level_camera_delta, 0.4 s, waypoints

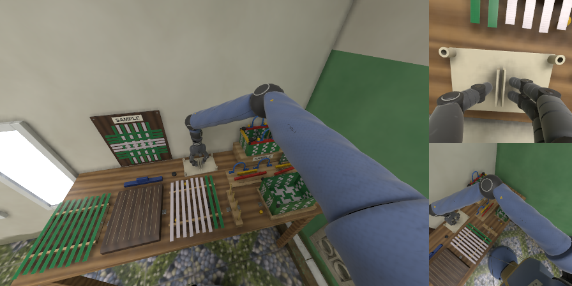R -112 785 709, 1 100 -1, -97 0 -25, 31, tips 0 -28 177, 15 26 178, -15 26 178. Base. Camera 826, 0 65 76, 100 0 0

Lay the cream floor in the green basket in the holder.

R500504500500500500501t500500500i500500500m500500500 B500500500
